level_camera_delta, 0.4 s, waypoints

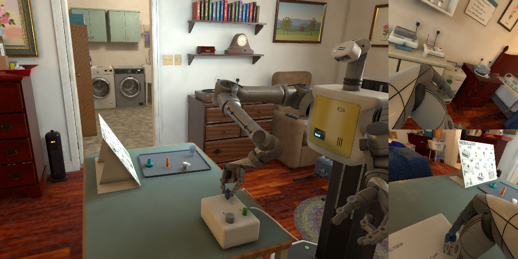R 138 542 923, -27 90 -35, -83 -3 55, 7, tips 16 34 134, 17 64 135, 7 48 68, -11 46 60. L 334 367 483, -83 50 -23, -27 -1 96, 34, tips 13 -16 134, 16 -85 135, 7 -47 80, -11 -43 71. Base. Camera 658, 1 31 95, 100 -2 0

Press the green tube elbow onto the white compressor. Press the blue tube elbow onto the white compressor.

R500509500500499502493t503537483i506465482m500500500r500500500 L500500500500500500499t500500500i500500500m500500500r500500499 B500500500
